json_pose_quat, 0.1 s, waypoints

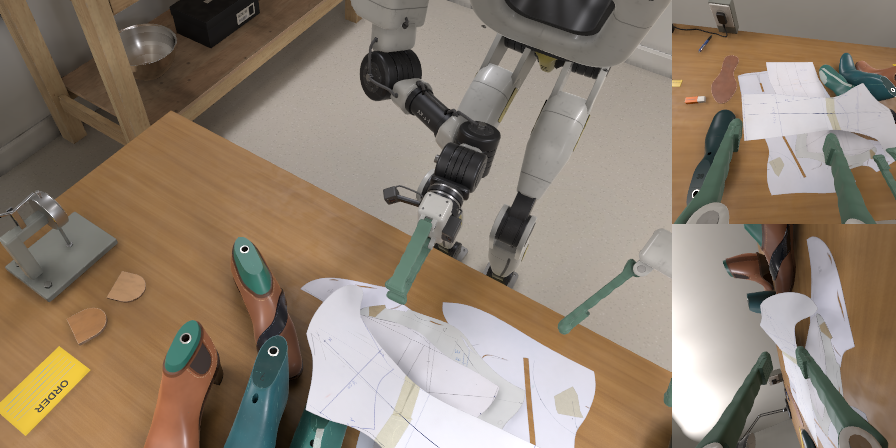R 642 47 79, 96 9 -26, -26 -3 -97, 37. L 658 357 222, 67 -10 -73, -14 -99 0, 124. Camera 1110 251 886, -51 -35 -79, -57 82 0
{"right": {"position": [0.642, 0.047, 0.079], "rotation": [0.450, -0.587, 0.534, -0.410], "gripper": 0.037}, "left": {"position": [0.658, 0.357, 0.222], "rotation": [0.026, 0.928, -0.064, 0.365], "gripper": 0.124}}

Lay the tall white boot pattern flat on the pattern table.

{"right": {"position": [0.664, 0.046, 0.058], "gripper": 0.038}, "left": {"position": [0.657, 0.357, 0.222]}}
